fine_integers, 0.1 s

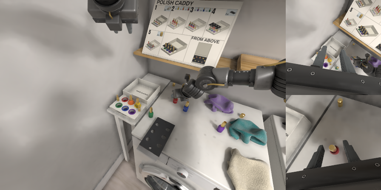R 687 -249 61, 64 6 -76, 9 -100 0, 50. L 565 37 469, 78 -8 -63, -11 -99 -1, 35. Base. Head -3 41. Camera 134 -5 562, 75 -4 -66, -5 -100 0
68737,-24857,6082,-29145,-1356,-10674,4981,56519,3727,46892,27943,-1528,13391,3499,0,0,0,-520,7205

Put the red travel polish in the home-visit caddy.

68765,-24846,6129,-29144,-1351,-10679,3381,56526,3732,46888,27944,-1526,13389,3499,2,0,-1,-506,7195
